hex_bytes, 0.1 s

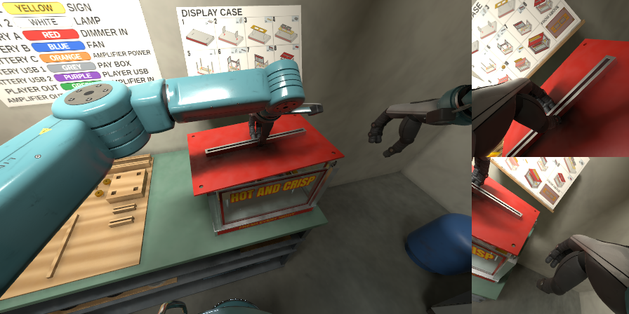R 361 272 318, 0 100 0, 0 0 100, 36, tips 15 21 124, 21 72 125, 4 72 126. L 68 316 394, 0 100 -1, 24 0 -97, 12, tips 15 -33 124, 20 -60 125, 4 -61 126. Base. Head 0 45. Camera 642, 0 70 71, 100 0 0

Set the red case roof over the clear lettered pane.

800800800800800800A0180080080080080080080080080085280881B800800800FFF800800800800800800800800800800800800800800
